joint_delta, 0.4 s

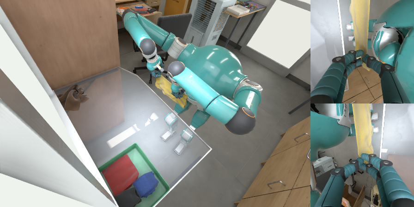R joints 133 89 -84 133 140 -94 78, 261 -207 989, -45 3 -89, 89 -9 -45, 0, tips 0 -5 145, 12 5 147, -12 -3 144. L joints 131 41 -74 110 -45 88 -88, 273 -19 982, -44 4 -90, -89 9 44, 0, tips 0 8 146, 12 -5 147, -12 -4 147. Torso joints 377. Base. Camera 814 227 1574, -50 -38 -78, -71 69 12

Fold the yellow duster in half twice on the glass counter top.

R462494458525448552486500t500523486i500481490m500488493 L459487474521458468502500t500474485i500519490m500520489 T501 B500500500
